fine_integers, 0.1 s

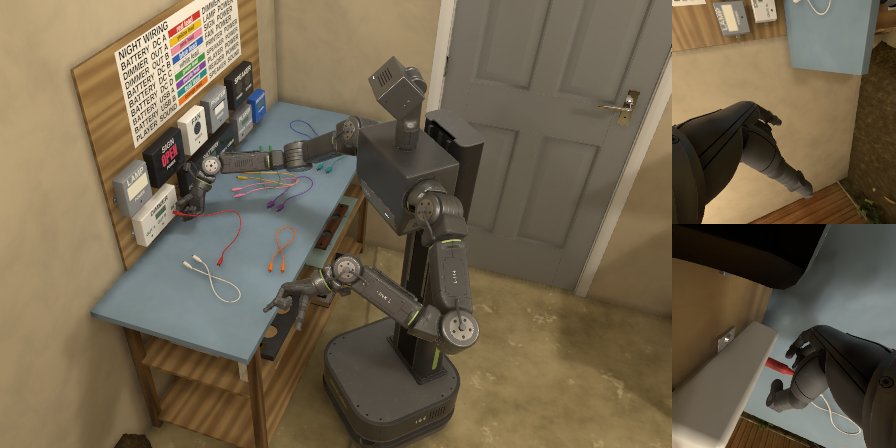R 611 -469 840, 89 43 -17, -16 -7 -99, 21, tips 14 16 92, 14 63 92, 5 37 61, -8 34 53, -18 33 48. L 520 239 1011, 71 41 -57, -50 87 0, 61, tips 13 11 103, 13 -89 104, 5 -37 62, -9 -33 56, -18 -33 51. Base. Camera 862 1162 2120, -36 -68 -64, -90 44 3
61124,-46892,83994,-15342,9685,-8092,2088,1376,1627,9180,1373,6292,9150,530,3656,6093,-841,3393,5270,-1833,3327,4756,52031,23859,101076,-5674,21239,2982,6083,1273,1060,10322,1294,-8893,10387,529,-3673,6235,-856,-3337,5577,-1813,-3302,5059,0,0,0

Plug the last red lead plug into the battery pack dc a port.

61151,-46917,83977,-15338,9687,-8090,1994,1372,1724,9067,1377,6155,9135,530,3687,6284,-837,3390,5508,-1826,3314,4903,52025,23852,101083,-5681,21252,2970,6078,1264,1035,10330,1337,-8905,10423,491,-3644,6307,-857,-3340,5556,-1762,-3261,5139,20,10,5
